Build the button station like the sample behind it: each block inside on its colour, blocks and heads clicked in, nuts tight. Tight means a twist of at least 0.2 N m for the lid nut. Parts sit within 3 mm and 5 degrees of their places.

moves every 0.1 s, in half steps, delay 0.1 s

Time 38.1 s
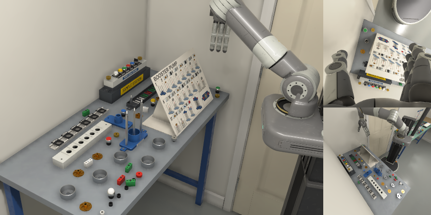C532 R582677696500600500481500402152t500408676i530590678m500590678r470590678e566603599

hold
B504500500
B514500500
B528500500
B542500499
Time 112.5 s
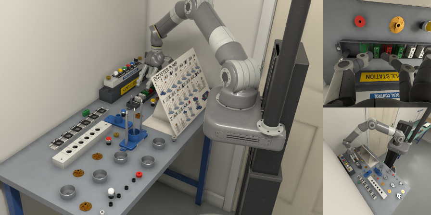C532 R504747713497600493451492413019t500477676i530620661m500520677r470618663e546621647

Rt500504500i500504497m500497500r500505496
R500498500m500495500
Rt500505500m500495500r500501499
Rt500505500m500495500
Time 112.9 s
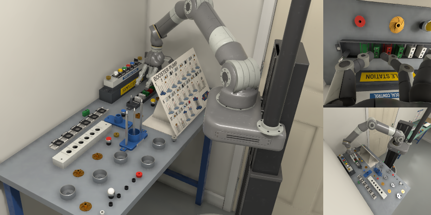C532 R504747713497600493451492413014t500480676i530624658m500518678r470625657e546621647

R501500498t500504500m500495500
Rt500504500m500495500
R499502497t500504500m500495500
Rt500504500m500495500
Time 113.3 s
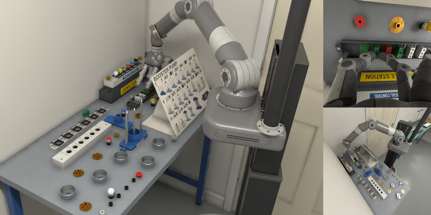C532 R504747713497600493451492413004t500485676i530623659m500512678r470621660e546621647

Rt500504500m500495500
R500502500t500504500
Rt500504499i500501499m500493497
R500510500t500508497i500495504m500486494r500497503
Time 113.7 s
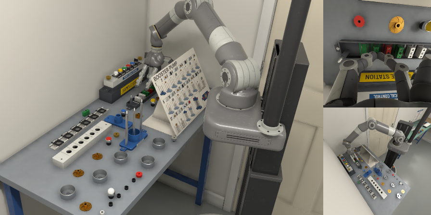C532 R503747713497600493451492413000t500488676i530623659m500509679r470621660e546622647

R500516500t500503499i500491507m500494498r500492506
R501516498i500494505m500495498r500494505
R503514499t500504498i500500499m500494497r500498501
R503518499i500506495m500494498
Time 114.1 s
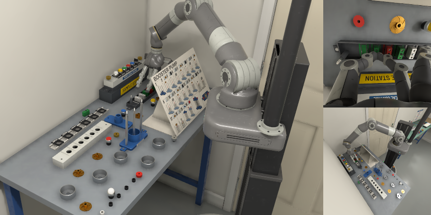C532 R503749713496600493451492413000t500489676i530613667m500505677r470615665e546623647

R503520499500500500500i500506495r500503497
R501524498i500507494r500507495
R501526498
hold
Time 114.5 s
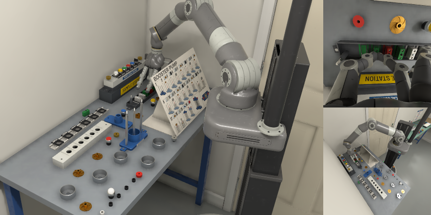C532 R503749712496600493451492413000t500490675i530614666m500505676r470614666e546623648

hold
R501518498t500502499i500503497m500497499r500501499
R501510498t500501500i500501500m500499500r500499501
R501498498t500498500m500502500r500499501
